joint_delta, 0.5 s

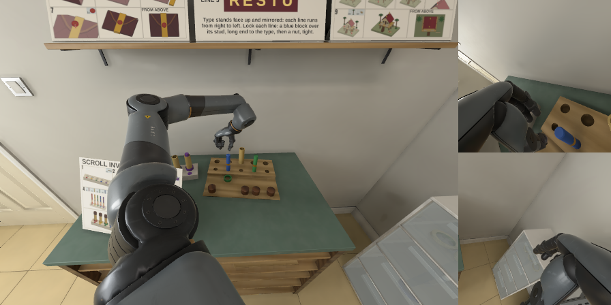R joints 74 83 -41 124 81 -89 59, 544 -205 431, 0 0 -100, 100 0 0, 96, tips 17 -13 122, 29 106 123, 6 107 125, -18 107 121. L joints 64 95 -73 81 -110 95 -66, 478 579 192, 0 0 -100, 39 -92 0, 29, tips 17 -24 124, 26 -70 125, 6 -70 125, -13 -40 66. Torso joints 666. Base. Head 52 37. Camera 104 69 635, 49 63 -60, 79 -62 0

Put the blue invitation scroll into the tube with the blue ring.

R499500500499501501499500 L497458497474490499518501t500501500i500500500m500500500r500500500 B500500500
